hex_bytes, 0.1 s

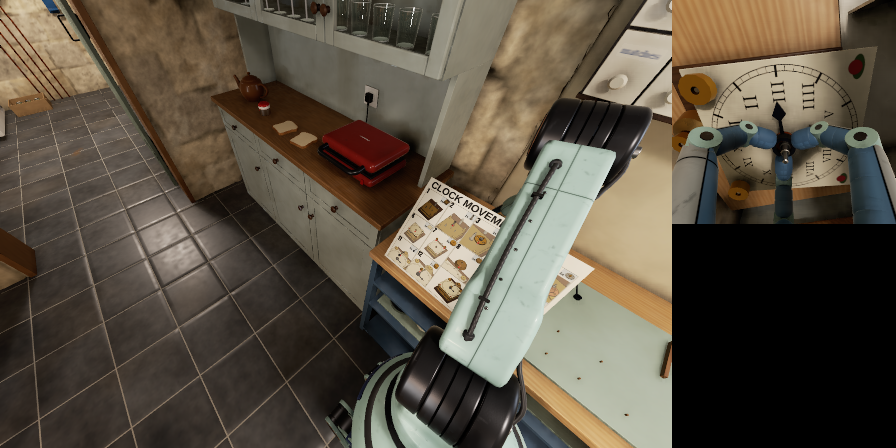R 536 633 519, 0 100 1, -100 0 7, 18, tips 0 -17 132, 14 9 132, -15 8 131. Base. Camera 1529, 0 75 66, 100 0 0

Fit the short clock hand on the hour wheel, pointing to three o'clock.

7F180B7FF800800800FB1800800800800800800800800800800800800
